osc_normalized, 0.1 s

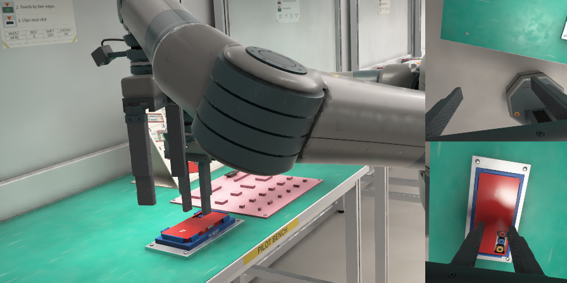R 614 -77 59, 0 0 -100, 94 -34 0, 44. L 528 322 246, 0 0 -100, 0 -100 0, 128. Camera 233 1052 476, 27 -94 -22, -96 -26 -7

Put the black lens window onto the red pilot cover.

[0.011, -0.148, 0.003, 0.000, 0.000, 0.000, 0.31, -0.001, -0.001, 0.001, 0.000, 0.000, 0.000, -1.00]
